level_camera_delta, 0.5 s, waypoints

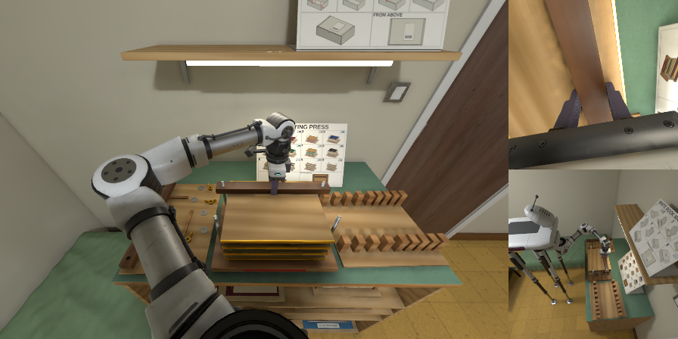R 66 435 442, -1 100 0, 0 0 100, 38. Base. Head 0 39. Camera 618, 0 63 78, 100 0 0

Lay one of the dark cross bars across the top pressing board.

R500500499500500500518
